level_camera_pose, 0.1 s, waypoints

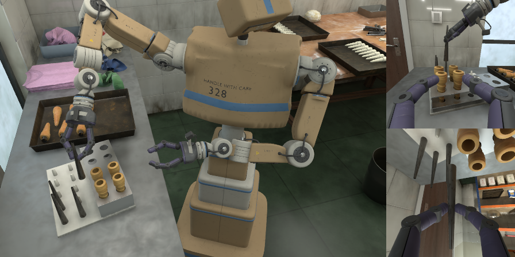R -353 623 635, -7 66 -74, 99 0 -10, 7, tips 0 -11 146, 0 13 146. L -132 688 694, -98 -2 -21, -20 -7 98, 38, tips 0 27 146, 0 -27 147. Base. Camera 863, 0 63 77, 100 0 0
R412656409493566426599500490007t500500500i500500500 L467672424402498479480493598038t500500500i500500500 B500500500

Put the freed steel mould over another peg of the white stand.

R403673408471569434591499458000t500506497i500492497 L467672424402498480480494598038i500500499
